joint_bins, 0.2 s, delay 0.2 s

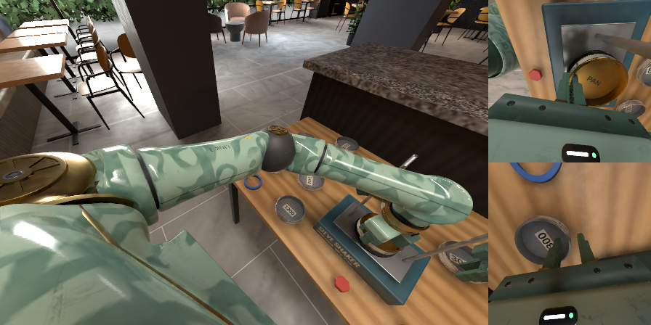R joints 87 38 -100 53 -111 82 97, 609 -368 39, 0 -1 -100, -97 26 0, 30. L joints 86 -9 -89 66 109 -104 -12, 479 -113 114, 0 -2 -100, 87 -50 1, 4. Torso joints 262. Base. Camera 159 50 575, 51 43 -74, 64 -77 0

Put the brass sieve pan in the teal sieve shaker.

128 127 128 127 128 128 128 69 128 128 128 128 128 128 128 0 128 128 128 128
